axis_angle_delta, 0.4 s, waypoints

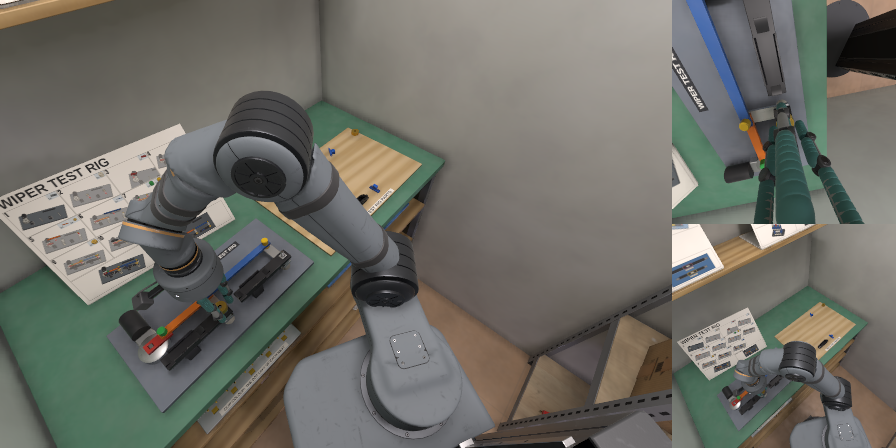R 345 294 90, 0 0 -100, -49 -87 0, 35. Camera 10 143 731, 57 -21 -79, -35 -94 0

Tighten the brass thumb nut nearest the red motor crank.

position: 0.0 0.0 0.0; rotation: 0.01 0.00 1.00 52.0
